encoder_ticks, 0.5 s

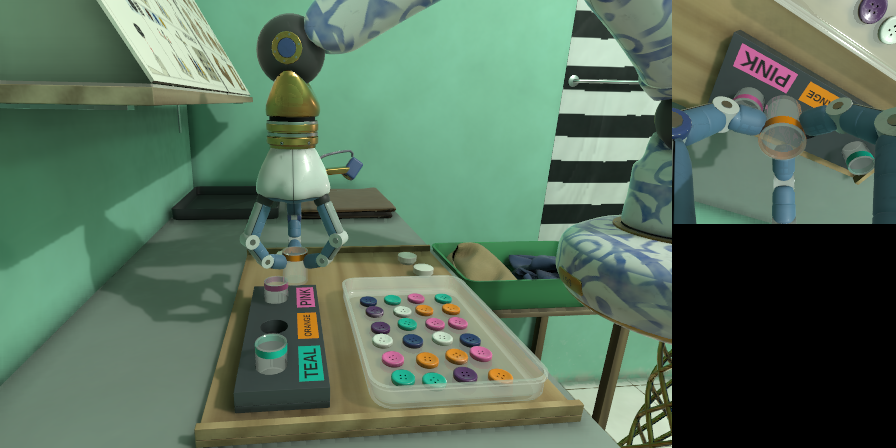R joints -24 50 -23 73 19 61 -97, 620 102 892, 0 -1 -100, -10 100 -1, 27, tips 0 -23 132, 19 10 132, -17 10 132. Torso joints 523. Base. Camera 570 592 1092, 0 -96 -28, -100 0 2
1779,2619,1790,2880,2268,2739,947,27,0,-23,132,19,10,132,-17,10,132,523,0,0,2048

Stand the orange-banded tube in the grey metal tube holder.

1754,2693,1799,2768,2277,2771,1006,12,0,-19,129,12,7,128,-11,6,128,524,0,0,2048
